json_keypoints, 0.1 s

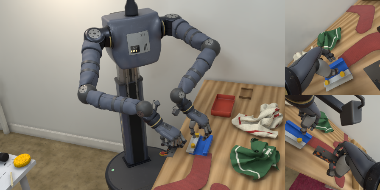R 656 -79 123, 6 5 -100, 70 71 7, 20, tips 16 22 107, 17 70 108, 6 45 63, -10 43 56, -22 42 51. L 603 82 95, 0 -1 -100, -71 -71 0, 31, tips 16 -24 125, 24 -69 125, 6 -70 126, -10 -40 66, -21 -40 59. Camera 1695 -594 1025, -82 31 -48, 39 92 -7
{"right": {"points": [649.3, -84.8, 242.4, 642.0, -93.3, 121.3, 670.2, -64.4, 124.3], "thumb": [16.0, 21.9, 106.7], "index": [17.0, 70.1, 108.5], "middle": [6.3, 44.6, 63.2], "ring": [-10.4, 43.4, 55.5], "little": [-22.1, 41.8, 50.7]}, "left": {"points": [603.1, 82.3, 214.7, 585.5, 63.8, 94.8, 621.2, 99.6, 94.7], "thumb": [16.1, -24.0, 125.0], "index": [23.9, -69.3, 124.9], "middle": [6.4, -69.7, 125.5], "ring": [-9.8, -40.2, 66.2], "little": [-21.1, -39.6, 59.3]}}

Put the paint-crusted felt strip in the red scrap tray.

{"right": {"points": [622.9, -47.5, 230.9, 619.3, -49.6, 110.3, 638.5, -33.1, 112.1], "thumb": [15.8, 25.0, 104.9], "index": [17.9, 64.1, 105.7], "middle": [6.4, 44.6, 63.1], "ring": [-10.6, 43.7, 55.4], "little": [-21.7, 41.8, 50.6]}, "left": {"points": [627.7, 86.3, 249.5, 611.1, 69.7, 129.1, 646.9, 105.9, 129.9], "thumb": [15.7, -23.8, 125.0], "middle": [6.4, -70.2, 125.4], "ring": [-9.8, -40.1, 65.9], "little": [-20.8, -39.6, 59.3]}}
